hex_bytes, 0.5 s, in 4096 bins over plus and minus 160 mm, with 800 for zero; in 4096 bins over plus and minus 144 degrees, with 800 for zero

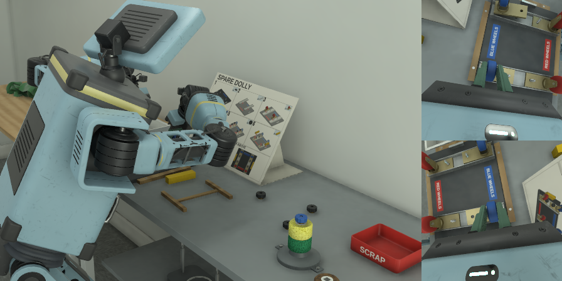R -124 711 1967, -39 79 47, 80 3 61, 23. L -250 718 2134, 37 78 -50, -80 0 -60, 22. Base. Camera 809, 0 35 94, 100 0 0

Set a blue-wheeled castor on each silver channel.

8187FF7EE8037FD7FEFFF7D87FA83E800800800FF8804800800
